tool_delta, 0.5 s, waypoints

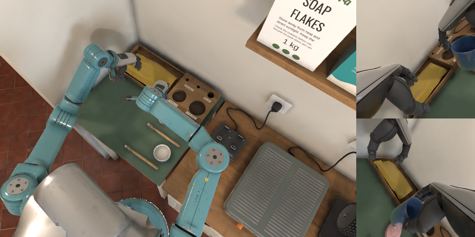R -50 956 482, 0 100 -1, 36 1 93, 56, tips 15 11 125, 21 81 125, 4 82 125. L -176 944 598, -1 100 0, -72 -1 -69, 62, tips 15 -8 124, 21 -85 125, 4 -86 125. Base. Camera 1106, 3 92 38, 100 -3 0

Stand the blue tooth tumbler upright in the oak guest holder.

R450590507499500499485t503537492i499476496m501487497 L500500500500500500499t500499500i500500500m499500500 B500500500
